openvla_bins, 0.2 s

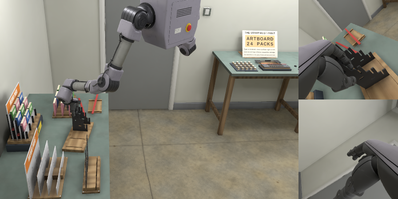R -56 -601 2177, -31 42 85, -74 -67 6, 96, tips 15 -12 123, 26 105 124, 5 106 125, -16 106 122, -40 102 103. L -470 85 1873, -6 84 54, -6 53 -84, 16, tips 15 -31 124, 22 -62 125, 5 -62 125, -12 -63 122, -32 -64 109. Base. Camera 1189, 6 -87 -50

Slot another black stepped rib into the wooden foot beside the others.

128 128 128 128 128 128 255 128 128 128 128 128 128 128 128 128 128 128 128 128 128 128 129 120 124 128 128 128 43 128 128 128 128 128 128 128 128 128 128 128 128 128 128 128 128 128 128
